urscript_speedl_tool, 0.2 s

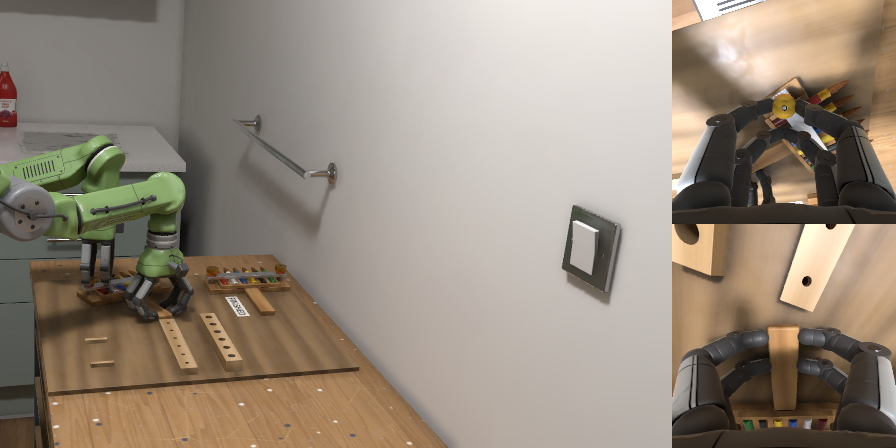R -294 691 1637, 0 100 0, -74 0 -68, 27, tips 18 -22 129, 18 21 129, -18 21 129, -18 -22 130. L -432 645 1694, -1 100 0, -11 0 99, 18, tips 18 17 145, 18 -17 146, -18 -4 145, -18 4 145. Base. Camera 701, 3 27 96, 100 -9 0

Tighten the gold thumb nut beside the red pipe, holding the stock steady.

speedl(in_tool([0.000, 0.000, 0.000, 0.00, 0.00, 0.00]), a=5) # right
rq_move(231) # right
set_thumb([0.000, 0.000, 0.000]) # right
set_index([0.000, 0.000, 0.000]) # right
set_middle([0.000, 0.000, 0.000]) # right
set_ring([0.000, 0.000, 0.000]) # right
speedl(in_tool([0.001, -0.018, -0.001, 0.00, 0.00, 0.99]), a=5) # left
rq_move(249) # left
set_thumb([0.000, 0.000, 0.000]) # left
set_index([0.000, 0.000, 0.000]) # left
set_middle([0.000, 0.000, 0.000]) # left
set_ring([0.000, 0.000, 0.000]) # left
set_base([0.000, 0.000, 0.00])
